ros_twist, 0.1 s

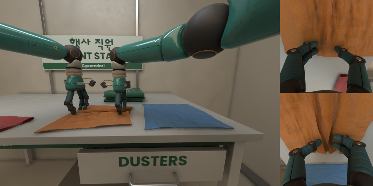R 594 86 815, 1 -1 -100, 100 1 1, 29, tips 0 -21 143, 12 25 145, -12 24 145. L 591 276 823, 1 0 -100, -100 0 -1, 42, tips 0 30 146, 12 -29 147, -12 -29 147. Base. Head 0 9. Camera 187 0 957, 99 0 -15, 0 -100 0

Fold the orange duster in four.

right_twist: {linear: {x: 0.001, y: 0.000, z: 0.004}, angular: {x: 0.00, y: 0.00, z: 0.00}}
right_gripper: {position: 0.031}
right_thumb: {thumb_x: 0.000, thumb_y: -0.022, thumb_z: 0.013}
right_index: {index_x: 0.000, index_y: 0.000, index_z: 0.000}
right_middle: {middle_x: 0.000, middle_y: 0.000, middle_z: 0.000}
left_twist: {linear: {x: 0.000, y: 0.000, z: 0.000}, angular: {x: 0.00, y: 0.00, z: 0.00}}
left_gripper: {position: 0.043}
left_thumb: {thumb_x: 0.000, thumb_y: 0.000, thumb_z: 0.000}
left_index: {index_x: 0.000, index_y: 0.000, index_z: 0.000}
left_middle: {middle_x: 0.000, middle_y: 0.000, middle_z: 0.000}
cmd_vel: {linear: {x: 0.000, y: 0.000}, angular: {z: 0.00}}
head: {pan: 0.00, tilt: 0.00}
